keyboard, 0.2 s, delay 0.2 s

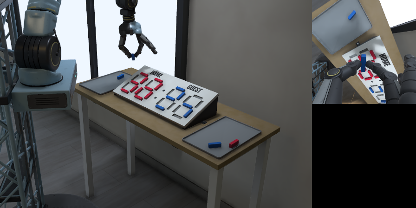R -114 608 1896, 9 99 8, 98 -10 17, 10, tips 0 -20 176, 30 114 166, 0 14 178, -30 113 166. Base. Camera 822, 0 43 90, 100 -1 0

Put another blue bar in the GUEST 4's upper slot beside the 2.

> d25 r13 s39 i2 e6 l1 x10 index 0 -3 1
